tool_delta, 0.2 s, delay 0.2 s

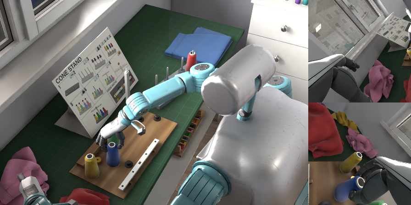R -155 1202 1022, -1 100 0, -99 -1 -15, 37, tips 15 21 124, 24 72 125, 7 73 125. L -348 1037 690, -19 93 31, 53 36 -77, 96, tips 15 12 123, 21 -106 124, 4 -106 125. Base. Camera 2034, 0 69 73, 100 0 0

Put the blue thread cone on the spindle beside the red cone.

R500500497500500500483t501511498i499495499m500495499 L500500500
